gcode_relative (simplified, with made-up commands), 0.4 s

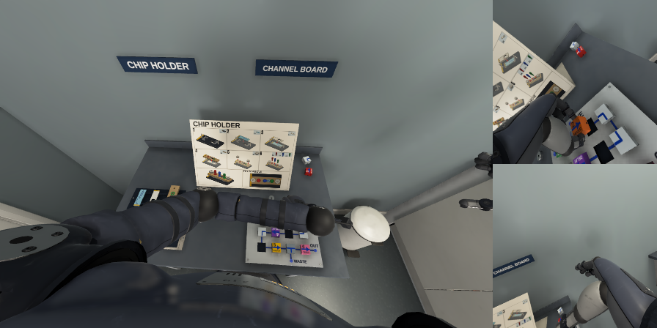R 377 -393 411, 51 72 -47, 86 -47 22, 96, tips 15 -12 123, 21 106 124, 4 106 125, -13 107 122, -28 104 102. L 364 -102 61, -15 17 -97, -98 -15 12, 14, tips 15 -26 124, 15 -65 126, 7 -45 62, -10 -43 56, -22 -42 51. Base. Head 12 54. Camera 121 13 698, 57 12 -81, 21 -98 0

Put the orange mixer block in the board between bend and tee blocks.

T2 G91 G1 X-0.4 Y-1.6 Z-13.8 A-0.1 B-0.2 C0.5 S0.0
